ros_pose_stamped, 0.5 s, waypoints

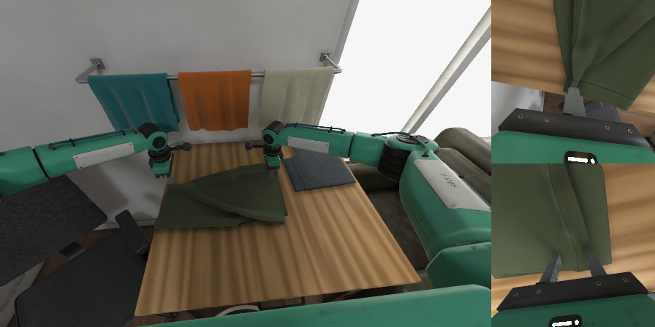R 673 -165 825, 0 0 -100, 100 1 0, 50. L 635 232 871, 0 0 -100, -100 -4 0, 0. Base. Head -6 46. Camera 137 -8 1448, 69 -7 -72, -10 -99 0
right_pose: {position: {x: 0.6728, y: -0.1647, z: 0.8249}, orientation: {x: 0.704, y: 0.710, z: -0.001, w: 0.001}}
right_gripper: {position: 0.0500}
left_pose: {position: {x: 0.6346, y: 0.2320, z: 0.8707}, orientation: {x: -0.722, y: 0.692, z: 0.000, w: 0.001}}
left_gripper: {position: 0.0000}
base: {forward: 0.0000, left: 0.0000, turn_left: 0.000}
head: {pan: -0.100, tilt: 0.799}

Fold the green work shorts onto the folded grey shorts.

right_pose: {position: {x: 0.6720, y: -0.1651, z: 0.8191}, orientation: {x: 0.704, y: 0.710, z: 0.000, w: 0.001}}
left_pose: {position: {x: 0.6347, y: 0.2321, z: 0.8706}, orientation: {x: -0.722, y: 0.692, z: 0.000, w: 0.001}}
left_gripper: {position: 0.0003}
base: {forward: 0.0001, left: 0.0000, turn_left: 0.000}
